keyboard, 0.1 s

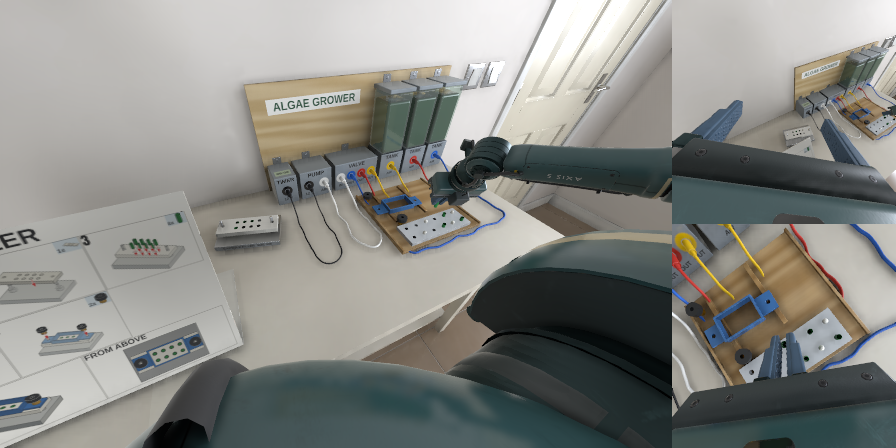R 281 377 493, 0 86 52, 100 0 1, 8. L -325 -33 186, 5 35 94, 95 26 -15, 110. Base. Head -26 43. Camera 1327, 0 69 73, 100 0 0

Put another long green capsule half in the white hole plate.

R> a22 r3 s2 q2 x1
